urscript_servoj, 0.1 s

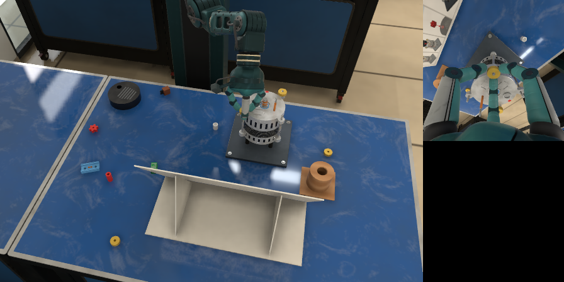R joints -42 23 96 -21 -85 -152, 454 289 176, 0 -1 -100, -99 -17 0, 25, tips 0 -23 152, 18 10 152, -17 10 152. Torso joints 776. Base. Camera 1214 387 981, -61 -16 -78, -24 97 -1
servoj([-0.7395, 0.4080, 1.6701, -0.3580, -1.4766, -2.6506])
rq_move(212)
set_thumb([0.000, -0.023, 0.152])
set_index([0.018, 0.010, 0.152])
set_middle([-0.017, 0.010, 0.152])
set_torso([0.776])
set_base([0.000, 0.000, 0.0000])

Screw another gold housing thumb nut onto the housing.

servoj([-0.7096, 0.3878, 1.7004, -0.2296, -1.4243, -2.8304])
rq_move(245)
set_thumb([0.000, -0.015, 0.149])
set_index([0.007, 0.005, 0.147])
set_middle([-0.007, 0.004, 0.147])
set_base([0.000, 0.000, -0.0001])
